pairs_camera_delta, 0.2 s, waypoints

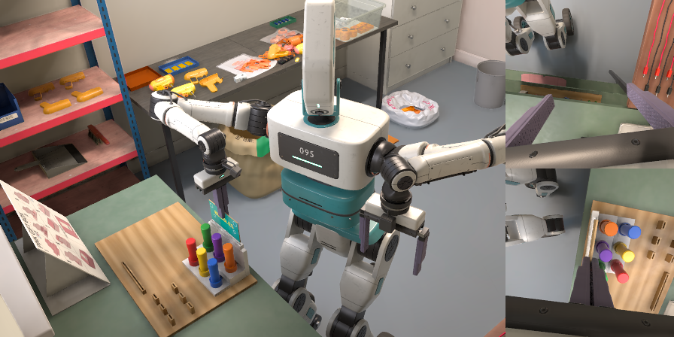R -89 133 1590, 9 80 59, -78 42 -46, 2. L 338 218 1295, 9 80 60, 79 31 -53, 128. Base. Camera 1259, -9 -80 -60

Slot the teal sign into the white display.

R: position x=+0 y=+5 z=+3 rotation rx=+0.4 ry=-0.4 rz=+0.4 grip=-2 | L: position x=+0 y=+0 z=+0 | base forward=+0 left=+0 turn_left=+0.0
